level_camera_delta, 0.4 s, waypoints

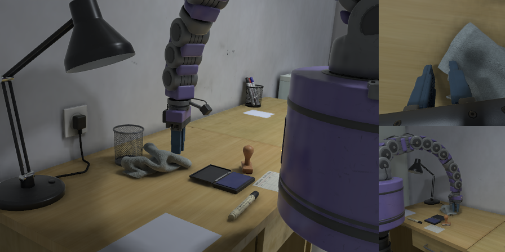R -20 379 1118, 0 100 0, -27 0 -96, 24. Camera 1172, 1 27 96, 100 -4 0

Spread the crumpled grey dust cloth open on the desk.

R500515504500515499500
